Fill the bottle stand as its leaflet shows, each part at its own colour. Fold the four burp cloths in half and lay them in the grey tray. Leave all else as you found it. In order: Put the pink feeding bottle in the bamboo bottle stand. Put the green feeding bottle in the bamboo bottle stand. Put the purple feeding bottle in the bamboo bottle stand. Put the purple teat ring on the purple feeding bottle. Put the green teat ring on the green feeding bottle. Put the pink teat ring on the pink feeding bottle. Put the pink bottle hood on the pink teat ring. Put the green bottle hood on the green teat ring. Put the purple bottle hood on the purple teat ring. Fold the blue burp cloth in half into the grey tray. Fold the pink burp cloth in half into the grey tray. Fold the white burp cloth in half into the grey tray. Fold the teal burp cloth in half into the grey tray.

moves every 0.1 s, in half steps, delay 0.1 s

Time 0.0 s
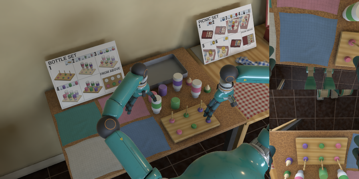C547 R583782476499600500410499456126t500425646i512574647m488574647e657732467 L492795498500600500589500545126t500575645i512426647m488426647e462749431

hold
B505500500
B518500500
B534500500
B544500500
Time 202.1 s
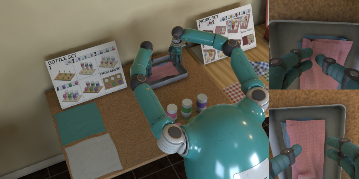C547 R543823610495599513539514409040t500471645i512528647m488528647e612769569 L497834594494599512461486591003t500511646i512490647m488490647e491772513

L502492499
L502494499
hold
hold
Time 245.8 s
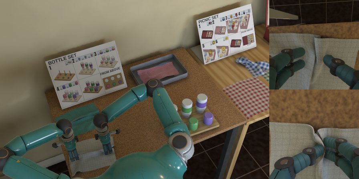C547 R445848471500600499531499405000t500507641i512522645m488522645e509775507 L405842459500600500470500595029t500524645i512477646m488477647e357763406

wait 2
R500494500
R498488501
R498484501
R497482499
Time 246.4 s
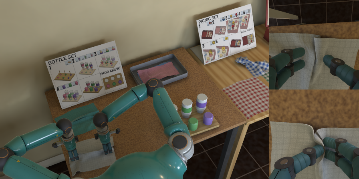C547 R445847472500600499531499405000t500507641i512522645m488522645e509774507 L405842459500600500470500595029t500524645i512477646m488477647e357763406

R497478499
R498476501502500499500
R498476501
R498476501
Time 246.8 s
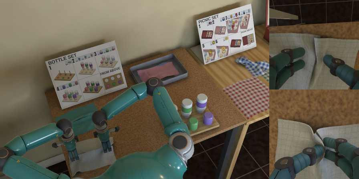C547 R444843472500600500531500405000t500507641i512522645m488522645e509771506 L405842459500600500469500595029t500524645i512477646m488477647e357763406

R498478501
R497480499
R497482499
R498484501500502500500
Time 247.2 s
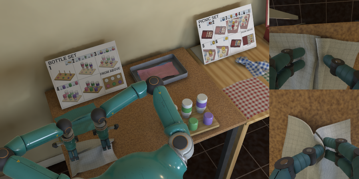C547 R444838472500600500531500405000t500507641i512522645m488522645e509769506 L405842459500600500469500595029t500524645i512477646m488477647e357763406

R498488501
R498490501
hold
hold
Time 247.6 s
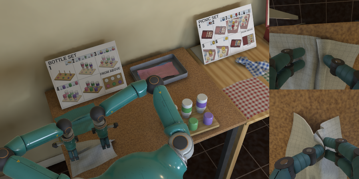C547 R443835472500600500530500405000t500507641i512522645m488522645e509767505 L405842459500600500469500595029t500524645i512477646m488477647e357763406

hold
hold
L503500492
L506498481
L509498473
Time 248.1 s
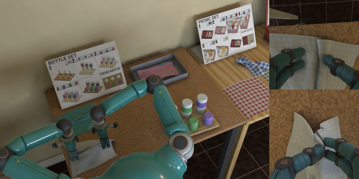C547 R443835472500600500530500405000t500507641i512522645m488522645e509767505 L405842459500600500469500595029t500524645i512477646m488477647e357763406

L510498468
L512500467
L514504466
L515506468
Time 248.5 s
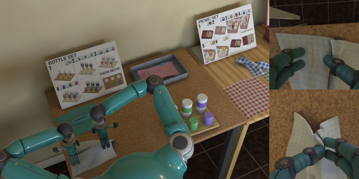C547 R443835472500600500530500405000t500507641i512522645m488522645e509767505 L407842452500600500469500595029t500524645i512477646m488477647e356763402

L512508471e496494488
L510510477
L507512483
L504516491
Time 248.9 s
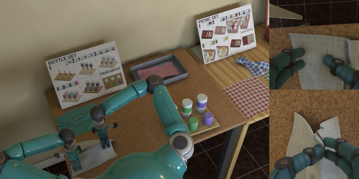C547 R443835472500600500530500405000t500507641i512522645m488522645e509767505 L410843446500600500469500595029t500524645i512477646m488477647e356762400

L501518497
L499518498
L500516500
L502512499
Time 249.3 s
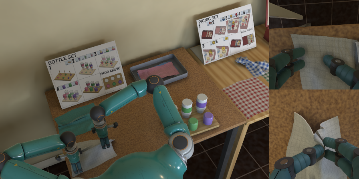C547 R443835472500600500530500405000t500507641i512522645m488522645e509767505 L410847445500600500469500595029t500524645i512477646m488477647e355764401

L500508500
L500506500
hold
hold
L502506495t500501500
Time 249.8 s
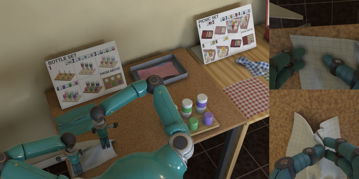C547 R443835472500600500530500405000t500507641i512522645m488522645e509767505 L410848445500600500470500595029t500524645i512477646m488477646e355765401

L503504492497500499500
L504504487495500498500
L504504482492500497500i500498501m500497501
L507504478492500497500
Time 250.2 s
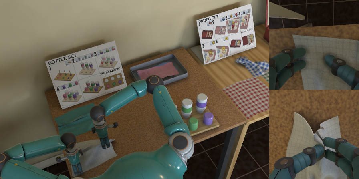C547 R443835472500600500530500405000t500507641i512522645m488522645e509767505 L411848443501600498470502595032t500527646i512478646m488478646e355765401

L507504478492500497500t500494499i500503499m500503499
L505504479492500497500t500487497i500508498m500509498
L503504480492500497500t500481494i500513496m500514496
L504502482492500497500t500500501i500497501m500497501
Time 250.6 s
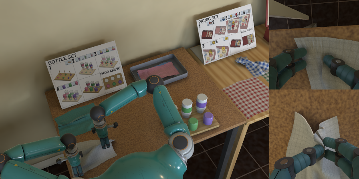C547 R443835472500600500530500405000t500507641i512522645m488522645e509767505 L412848439502600493470507595022t500521644i512482645m488482646e355765400

L504500487493500499500
L502500490495500498500t500512504
L503502492t500510503
L502502495497500499500t500509502
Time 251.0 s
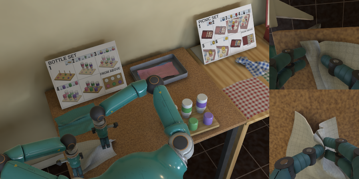C547 R443835472500600500530500405000t500507641i512522645m488522645e509767505 L413848436504599489470511595025t500521644i512478647m488478647e355765400

Lt500509502
hold
hold
L497496504t500507502
L496486506
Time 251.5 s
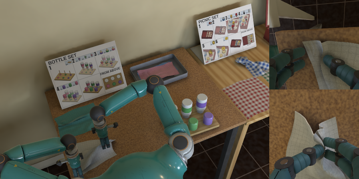C547 R443835472500600500530500405000t500507641i512522645m488522645e509767505 L413848435504599489470512595030t500524645i512477647m488477647e355765400

L497474511500500500500t500503501
L496468513503500501500t500496499e506478495
L496472522505502502500t500495499
L494478532508502503500t500495499
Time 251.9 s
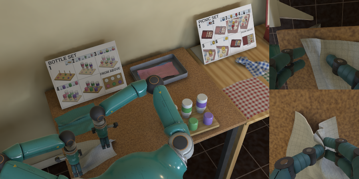C547 R443835472500600500530500405000t500507641i512522645m488522645e509767505 L412842438503599490470510595033t500528646i512477647m488477647e355762399

L492480538511502503500
L492482538511502503500
L493484535510502502500
L493488535508502503500
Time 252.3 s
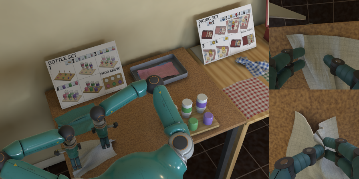C547 R443835472500600500530500405000t500507641i512522645m488522645e509767505 L411838446501600497471503596030t500524646i512477647m488477647e356760400

L494494532
L494498528
L496500522
L496502518
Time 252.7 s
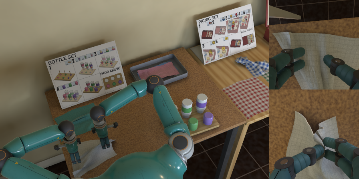C547 R443835472500600500530500405000t500507641i512522645m488522645e509767505 L409837453500600500472500596030t500524646i512477647m488477647e357760403

L498502510
hold
hold
hold
L497506504t500505500i500494500m500494500
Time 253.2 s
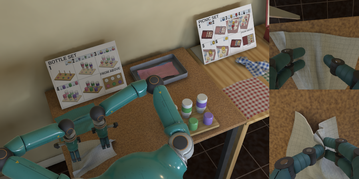C547 R443835472500600500530500405000t500507641i512522645m488522645e509767505 L409837455500600500472500596030t500524646i512477647m488477647e357761404

L496512505
L495518507
L495522507
L495524507
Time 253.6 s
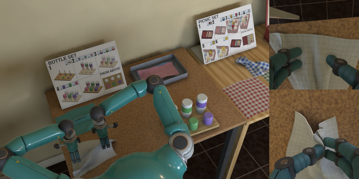C547 R443835472500600500530500405000t500507641i512522645m488522645e509767505 L408840456500600500472500596040t500529646i512472647m488472647e357762405

L496524506
L497522504e501504506
L498520501
L500518500
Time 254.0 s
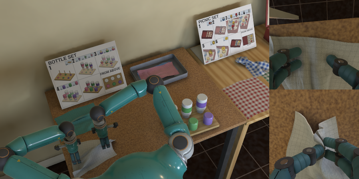C547 R443835472500600500530500405000t500507641i512522645m488522645e509767505 L407845457500600500472500596040t500529646i512471647m488471647e357764407

L500518500
L500514500
L500512500
L500510500
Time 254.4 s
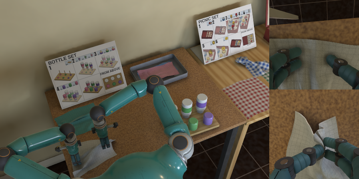C547 R443835472500600500530500405000t500507641i512522645m488522645e509768505 L407848457500600500472500596041t500529646i512471647m488471647e357765408

L500510500
hold
Lt500501500
Li500501500
hold
Lt500496500i500504500m500504500
L500510500m500505500
Lt500495500
Lt500499500i500505500m500502500
Lm500501500
hold
Lt500487497i500509498m500510498
Lt500474490i500519494m500519494
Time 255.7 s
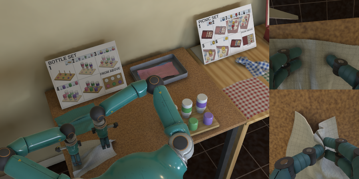C547 R443835471500600500530500405000t500507641i512522645m488522645e509768506 L407848457500600500472500596040t500529646i512472647m488471647e357766408

Lt500466484i500527490m500527490
Lt500474487i500525491m500525491
Lt500486494i500516495m500516495
Lt500489497i500513497m500513497
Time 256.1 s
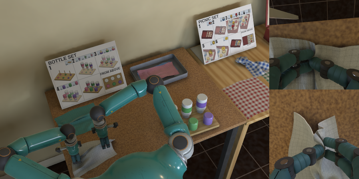C547 R443835472500600500530500405000t500507641i512522645m488522645e509768506 L407850457500600500472500596000t500501635i512491641m488491641e357766408

Lt500489496i500514496m500514496
L500502500t500487494i500515494m500515494
Lt500485492i500517493m500517493
Lt500484491i500517492m500517492
hold
Lt500483490i500518491m500518491
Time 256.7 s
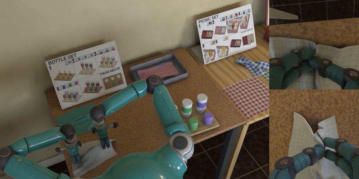C547 R443835472500600500530500405000t500507641i512522645m488522645e509768505 L407849457500600500472500596000t500501639i512492644m488492644e357766408

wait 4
Li500519491m500519491
hold
hold
L500500500t500482489
L500494500
L500488500i500519490m500519490
L500482500
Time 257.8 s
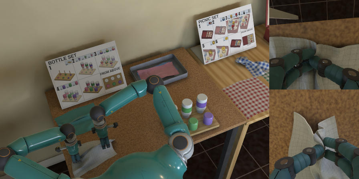C547 R443835472500600500530500405000t500507641i512522645m488522645e509768506 L407848457500600500472500596000t500501640i512493644m488493644e357766408

L499480498t500482488i500520490
L497478499
L497478499500498500500
L497480499t500481488m500520490
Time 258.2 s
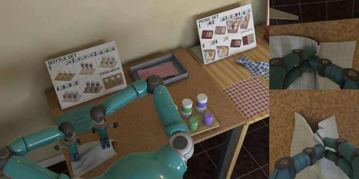C547 R443835472500600500530500405000t500507641i512522645m488522645e509768505 L407844457500600500472500596000t500501640i512493644m488493644e357764406

L497480499
L496478497500498500500
L496480497i500520489
L499482498m500520489
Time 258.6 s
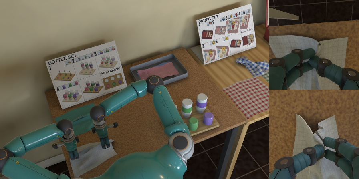C547 R443835472500600500530500405000t500507641i512522645m488522645e509768505 L406839457500600500470500596000t500501640i512493645m488493645e357762404

L499484498
L497486499500498500500e501488493
L497488499
L500492500
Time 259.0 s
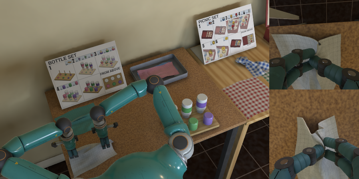C547 R443835472500600500530500405000t500507641i512522645m488522645e509767505 L406835456500600500470500595000t500501640i512493645m488493645e357760403

L500496500
hold
hold
hold
R501492502 L500492500
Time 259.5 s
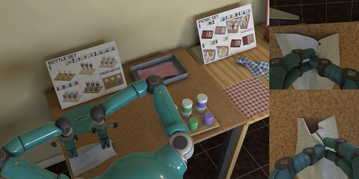C547 R443835472500600500530500405000t500507641i512522645m488522645e509767505 L406835456500600500470500595000t500501640i512493645m488493645e357760402

R501484502 L500484500
R499476503 L498476501
R499472503 L497472499
R500470504 L499468498
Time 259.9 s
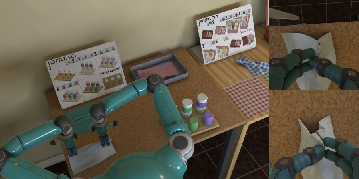C547 R443831472500600500530500405000t500507641i512522645m488522645e510766505 L405831456500600500470500595000t500501640i512493645m488493645e357759401

R500468504 L500468500
R500466504 L498468501
R500468504500498500500 L498466501
R502470504 L498466501500498500500
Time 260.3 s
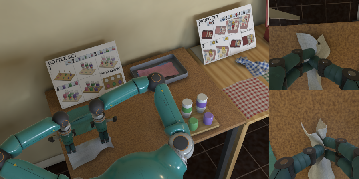C547 R443824473500600500530500405000t500507641i512522645m488522645e511762505 L405824456500600500470500595000t500501640i512493645m488493645e358756400

R502468504500498500500 L496468502500496500500
R500468504500496500500 L496470502498496501500
R499472503 L499470503e505484497
R499476503500498500500 L499472503500498500500
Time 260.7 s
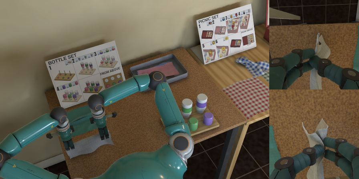C547 R443817474500600500533500406000t500507641i512522645m488522645e512759504 L405816456500600500467500595000t500501640i512493645m488493645e358754399

R501478502500498500500 L498476501500496500500
R501482502499498498500 L498482501
R499486503499498498500 L498486501
R499492503
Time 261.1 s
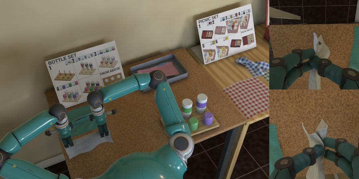C547 R444812474500600500534499406000t500507641i512522645m488522645e512757503 L404812457500600500466500594000t500501640i512493645m488493645e359752398

hold
L500500500
hold
hold
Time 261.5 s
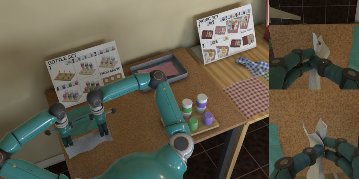C547 R443812475501600500534499406000t500507641i512522645m488522645e512757503 L404811457500600500466500594000t500501640i512493645m488493645e359752398

hold
hold
hold
hold
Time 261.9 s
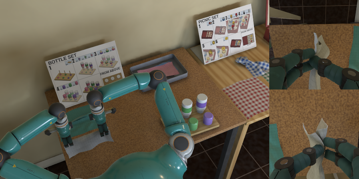C547 R444812475501600500534499406000t500507641i512522645m488522645e512757503 L404811457500600500466500594000t500501640i512493645m488493645e359752398

hold
hold
hold
hold
hold
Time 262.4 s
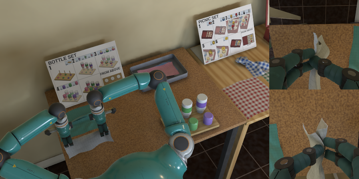C547 R444812475501600500534499406000t500507641i512522645m488522645e512757503 L404811457500600500466500594000t500501640i512493645m488493645e359752398

hold
hold
R502498513503500501500 L502498513502498499500
R503496528504500503500 L503496528504498500500
R503494541505498502500 L503494541505500502500
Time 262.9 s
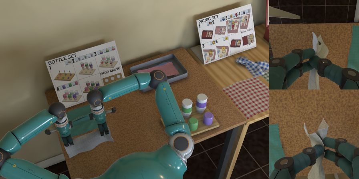C547 R444811476500600501535501406000t500507641i512522645m488522645e512757503 L404811459500600501465499594000t500501640i512493645m488493645e359752399

R503494550505498502500 L505494549506500504500
R505494554506500504500e524492503 L505494554506498504500
R506492555508500503500e522496504 L505494554508498503500
R504490556508498503500e522498504 L505494554508498503500
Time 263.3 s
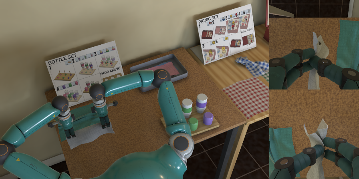C547 R445810488498600505535506407000t500507641i512522645m488522645e517756504 L405809470498600505464494593000t500501640i512493645m488493645e362751406

R504492556506498504500 L506494555508498503500
R505492558509498504500 L506494555508500503500
R505492558508500503500 L506492555508500503500e522492534
R504492556508500503500 L506494555506498504500
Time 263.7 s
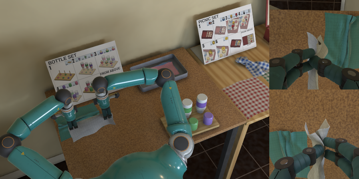C547 R446808500496599511536512408000t500507641i512522645m488522645e521756505 L407808482496599511464488593000t500501640i512493645m488493645e366751414

R504492556508498503500 L506492555509498504500
R504494556506498504500 L506494555509498504500
R504492556506498504500 L506492555508500503500
R504492556508498503500 L506492555508500503500
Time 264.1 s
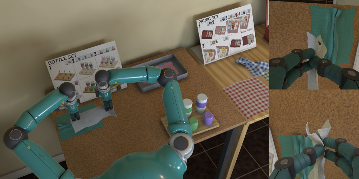C547 R447807513493598516537517409000t500507641i512522645m488522645e524757506 L408806494493598516463482591000t500501640i512493645m488493645e371750421

R504492556509500504500 L506494555508498503500
R506492555509500504500 L504494556508498503500
R507492557508498503500 L506494555508498503500
R504494556505498502500 L505494554508500503500
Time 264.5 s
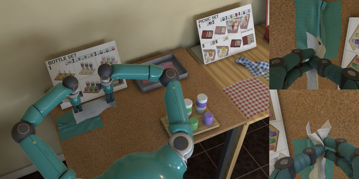C547 R448805526491597522537524410000t500507641i512522645m488522645e527758507 L409805507491597522463477590000t500500640i512493645m488493645e376750429

R504494552506498504500 L503494550506500504500
R503494546506500504500 L505494545506498504500
R503494541505500502500 L505494540506498504500
R501496533505500502500 L503496532505500502500t500481488
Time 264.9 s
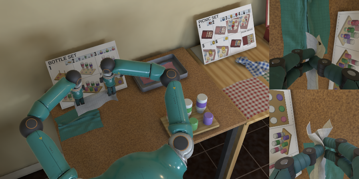C547 R449803537489596526537528412000t500507641i512522645m488522645e528759507 L410804517488596526462472588000t500500640i512493645m488493645e383752435

R501496524505500502500 L501498524504500500500
R502498513m500478492 L502498513
Li500521489m500521489
R500500500 L500498500501500502500
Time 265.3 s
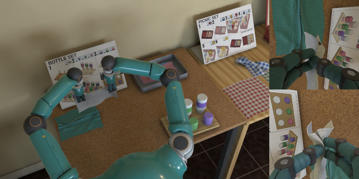C547 R449803541488595528537531412000t500507641i512522645m488522645e528759507 L410803522488595528462470588000t500500640i512493645m488493645e386752438

hold
hold
Lt500480487
R500500500
